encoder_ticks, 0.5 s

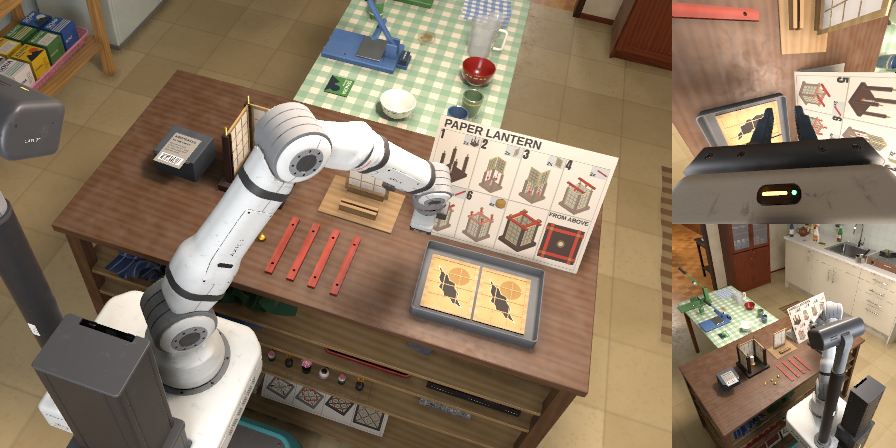R joints 44 28 104 30 35 22, 521 -363 171, 40 1 -92, 92 1 40, 30. Torso joints 490. Base. Camera -476 -407 1282, 63 16 -76, 31 -95 6
2554,2366,3232,2392,2445,2295,30,490,0,0,2048

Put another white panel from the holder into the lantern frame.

2349,2422,3002,2095,2697,2749,30,490,0,0,2048
